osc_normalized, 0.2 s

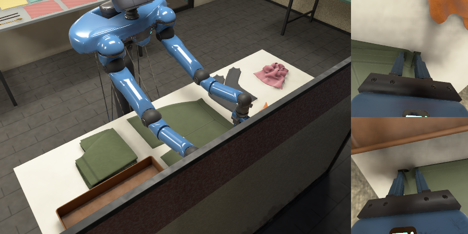R 715 -385 15, 0 0 -100, -97 26 0, 32. L 719 69 16, 1 0 -100, 97 -26 1, 30. Base. Camera 1151 -1078 1246, -44 57 -69, 79 61 0

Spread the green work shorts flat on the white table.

[-0.011, 0.002, -0.003, -0.002, -0.003, -0.001, 0.43, -0.008, 0.004, 0.001, -0.010, 0.007, 0.000, 0.41, 0.000, 0.000, 0.000]
